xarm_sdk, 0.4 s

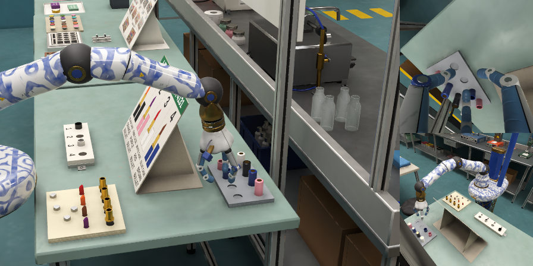R 720 -93 79, 17 3 -98, -50 86 -6, 47, tips 0 -32 147, 27 16 146, -28 16 147. Base. Camera 315 -1475 883, 22 88 -43, 97 -24 0
arm.set_servo_cartesian([720.4, -93.0, 79.0, -176.5, 9.6, -149.4])
arm.set_gripper_position(284)
arm.move_thumb(0.0, -31.8, 146.7)
arm.move_index(27.3, 15.7, 146.5)
arm.move_middle(-27.6, 16.1, 146.6)
base.move(0.0, 0.0, 0.0)

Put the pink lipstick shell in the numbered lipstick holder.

arm.set_servo_cartesian([744.7, -81.9, 65.0, -176.0, 10.2, -149.5])
arm.set_gripper_position(283)
arm.move_thumb(0.0, -31.6, 146.6)
arm.move_index(27.2, 15.5, 146.4)
arm.move_middle(-27.7, 16.2, 146.5)
base.move(-0.1, 0.0, 0.0)
